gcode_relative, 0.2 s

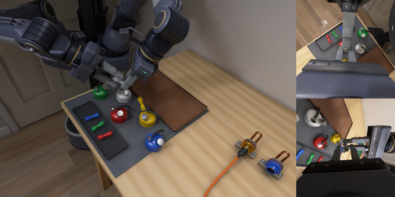R 534 226 172, -2 82 -57, -2 57 82, 28. L 534 255 157, 0 -50 -87, -100 0 0, 14. Camera 986 299 545, -71 5 -70, -1 100 8

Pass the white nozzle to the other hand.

T1 G91 G1 X0.0 Y0.0 Z0.0 A0.0 B0.0 C0.0 S0.5
T2 G91 G1 X0.0 Y0.0 Z0.0 A0.0 B0.0 C0.0 S0.0
